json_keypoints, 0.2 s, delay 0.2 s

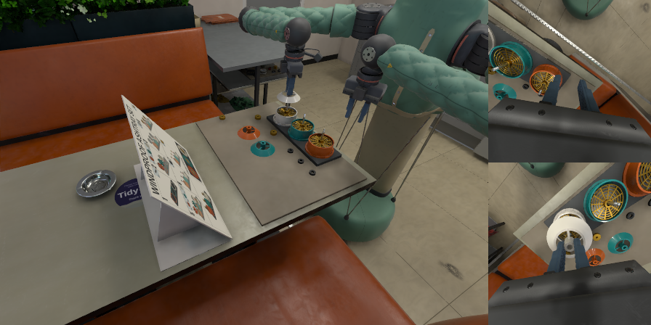R 579 -183 911, 0 0 -100, 51 86 0, 17. L 527 81 912, 0 0 -100, -25 97 0, 34. Base. Camera 1242 450 1351, -43 -60 -68, -82 57 1
{"right": {"points": [579.3, -182.9, 1031.4, 569.4, -199.0, 911.4, 588.6, -167.0, 911.4]}, "left": {"points": [527.1, 81.4, 1032.5, 519.9, 107.4, 912.5, 533.2, 55.4, 912.4]}, "base": [0.0, 0.0, 0.000]}

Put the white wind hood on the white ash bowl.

{"right": {"points": [579.9, -183.0, 1002.7, 574.5, -191.7, 882.8, 584.8, -174.5, 882.7]}, "left": {"points": [527.0, 81.5, 1032.4, 519.9, 107.5, 912.5, 533.2, 55.5, 912.4]}}
